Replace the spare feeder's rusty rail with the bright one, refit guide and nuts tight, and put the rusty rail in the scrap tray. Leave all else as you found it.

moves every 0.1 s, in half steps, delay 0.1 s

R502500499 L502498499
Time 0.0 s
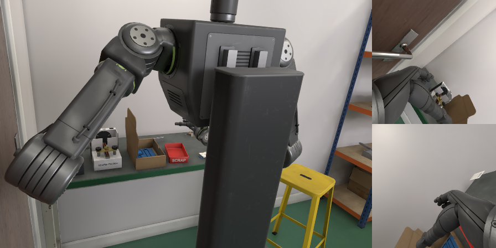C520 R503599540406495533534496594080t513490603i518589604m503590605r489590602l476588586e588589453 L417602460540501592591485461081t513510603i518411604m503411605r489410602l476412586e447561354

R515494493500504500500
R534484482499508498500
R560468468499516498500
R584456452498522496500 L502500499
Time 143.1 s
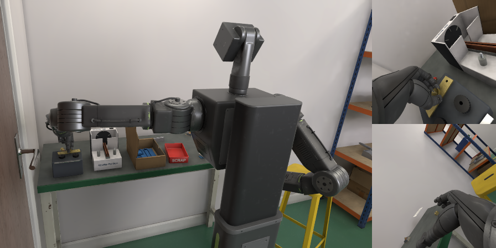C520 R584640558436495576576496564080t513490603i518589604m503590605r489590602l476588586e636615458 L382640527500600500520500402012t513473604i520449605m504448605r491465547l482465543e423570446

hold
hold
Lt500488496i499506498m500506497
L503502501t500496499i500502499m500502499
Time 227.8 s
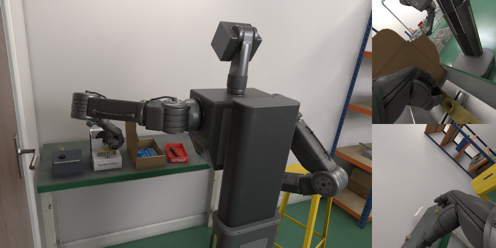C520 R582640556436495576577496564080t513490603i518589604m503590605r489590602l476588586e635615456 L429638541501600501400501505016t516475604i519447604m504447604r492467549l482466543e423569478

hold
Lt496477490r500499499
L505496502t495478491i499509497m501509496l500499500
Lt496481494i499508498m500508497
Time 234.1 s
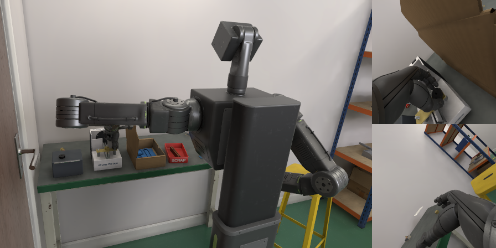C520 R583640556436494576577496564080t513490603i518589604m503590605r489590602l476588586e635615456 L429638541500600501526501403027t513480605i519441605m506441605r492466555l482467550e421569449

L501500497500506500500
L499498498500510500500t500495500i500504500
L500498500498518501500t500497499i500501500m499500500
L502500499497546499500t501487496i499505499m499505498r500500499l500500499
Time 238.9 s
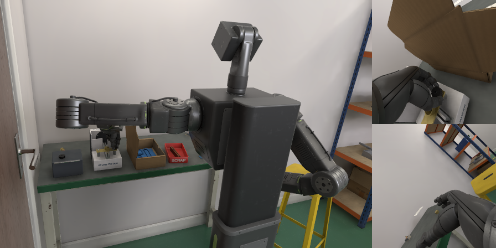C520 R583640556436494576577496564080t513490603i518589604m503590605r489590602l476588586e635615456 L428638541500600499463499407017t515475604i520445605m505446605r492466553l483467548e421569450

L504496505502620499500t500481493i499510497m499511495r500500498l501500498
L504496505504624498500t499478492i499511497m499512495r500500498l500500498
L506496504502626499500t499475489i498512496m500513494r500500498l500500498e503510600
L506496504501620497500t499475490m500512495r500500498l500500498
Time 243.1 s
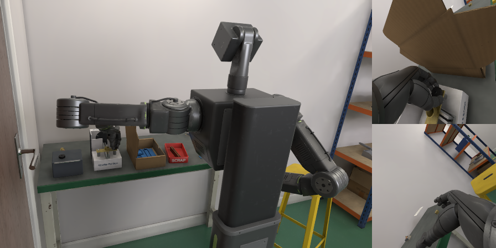C520 R583640556436494576577496564080t513490603i518589604m503590605r489590602l476588586e634615456 L429638541499600499456499410017t516475604i519446605m505446605r492466553l482467548e420570453

L504496505502626499500t498477491m500512495r500500498l500500498e501508592
L506496504501626497500t498476490i499511496m500512495r500500498l500500498
L506496504501614497500r500500498
L506496504499600498500i498510496r500500498l500500498e515506588
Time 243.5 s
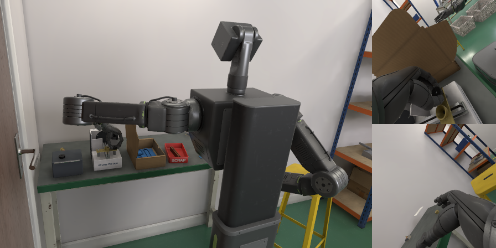C520 R583640556436494576577496564080t513490603i518589604m503590605r489590602l476588586e634615456 L429638541500600500407500462016t516475604i520447605m505447604r492466550l482467546e421572469

Re500502500 L508498503500586500500t497478491i498509497m499511495r500499498e517476589
L505496502498562501500e516462572
L505496502499534503500t496479492i499507498m500509496l500499499
Lr500499499
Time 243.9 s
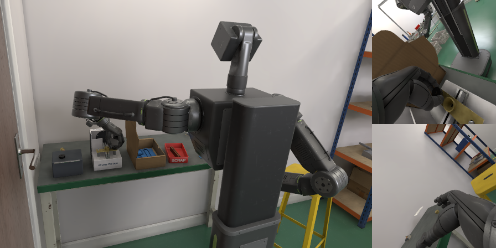C520 R583640556436494576577496564080t513490603i518589604m503590605r489590602l476588586e634615456 L429638541501600500400501509016t516476604i519447604m505448604r492466548l482466544e423568480

L505496502t495480492
Ll500499499
Lt495483494i499506498m499507497
L505494502498492501500t498493498i500503499m500503499
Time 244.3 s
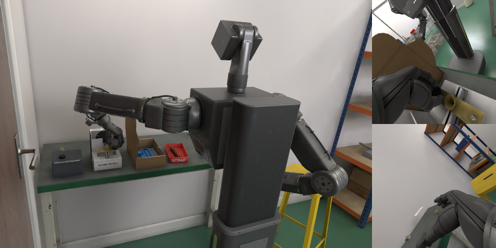C520 R583640556436494576577496564080t513490603i518589604m503590605r489590602l476588586e634615456 L429638541500600501401500510017t515476604i520447605m506447605r492465548l482465543e423567481

L505492502500478500500t501500500i500499500m500500499l500501501
Re500502500 L505488502500442500500t501501500m500499500e488488450
L504482500498402501500t500501500i500498500m500498500e483486411
L503480496498372501500t499501499i500498500m500497500e482492381
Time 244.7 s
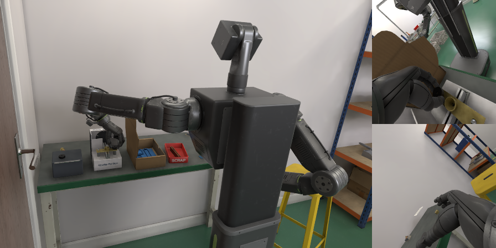C520 R583640556436495576577496564080t513490603i518589604m503590605r489590602l476588586e635615456 L429637542500600500402500482022t516479604i520445605m506446604r492465548l482466544e422566474

L502478495500360500500t500501499i500497500m500497500e488496371
L502482495502362499500i500499500
L503488496502370499500t499501500i500499500m500498500r500500501l500500501
L504496500502378499500t498501501i500499501m500498501r500501503l500500503e503504430
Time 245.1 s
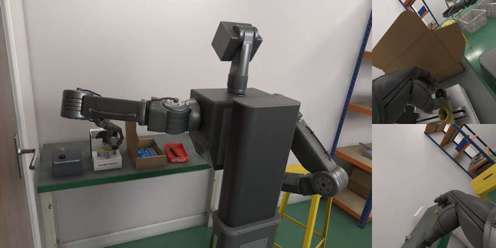C520 R583640556436494576577496564080t513490603i518589604m503590605r489590602l476588586e635615456 L429634541499600499438499422025t516480603i520443605m506443604r492465548l481466544e420565454

L505502502502384499500t497501501i500498501m500498501e503514450
Re499502498 L505506502502390499500r500501505l501502503e504526470
L503512501503408501500i500499500l501501503
L501518502503430501500r500500504
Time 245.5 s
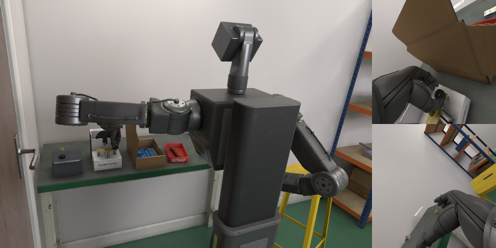C520 R583640556436494576577496564080t513490603i518589604m503590605r489590602l476588586e634615456 L429635541500600499507499400028t513481604i520441606m506441605r492466553l482467548e421568448

L499516503503458501500
L501510502l500500501
Lr500500501l500500501
L502500499
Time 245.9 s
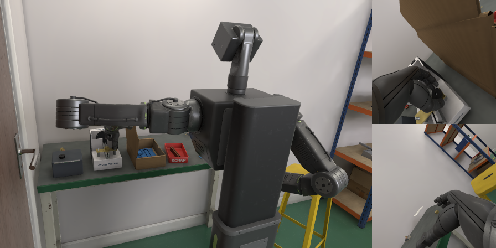C520 R583640556436495576577496564080t513490603i518589604m503590605r489590602l476588586e634615456 L429638541500600500525500403028t513481604i520441606m506441605r492466555l482467549e421569449

hold
Lt499498500i500502500m500502500
Lt499495500i500506500m500505500
L499500498501504502500m500505500
L499498498501508502500t500495500m500504500
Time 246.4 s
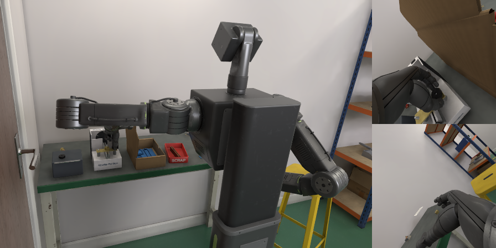C520 R583640556436494576577496564080t513490603i518589604m503590605r489590602l476588586e634615456 L429638541500600500525500403023t512479605i520444606m506444605r492466555l482467550e421569449

L499498498500514500500t500496499m500502499
L501500497499540498500t501485496i499507498m499507497r500500498l500500499
L501500497497572499500t502476490i498512495m499512494l501500498
L499500498500596500500t502476490i498512495m499513494r500500497
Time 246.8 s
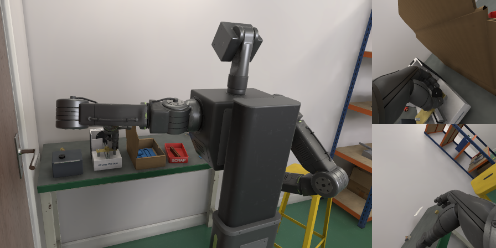C520 R583640556436494576577496564080t513490603i518589604m503590605r489590602l476588586e634615456 L429638541500600499511499401018t513476604i520447605m505445605r492466554l482467549e421569448

L500498500501608502500t501477491i498512495m499514494l501500498
L501498502502614499500t500476491i498513496m500515494r499500498l500500498
L502498504502620499500t498475490i498515495m500515494r499500498l500500498
L502496504503624496500t498476490i498514495m500514494r500500498l500500498
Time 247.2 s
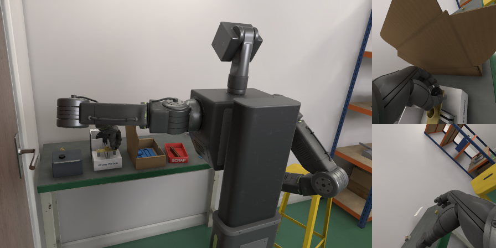C520 R583640556436494576577496564080t513490603i518589604m503590605r489590602l476588586e634615456 L429638541499600499443498418015t516475604i520448605m506446605r492466551l482467547e420570454

L504498503503626496500t497479492i498511496m499511495r500500498
L504498503501622497500t496483494i498508497m499509496r500500498l500499498e508506602
L504498503500608500500t495486495i498507498m500508497r500500498
L506498504500594500500t495487496i499506498m500507498r500499498e514488593
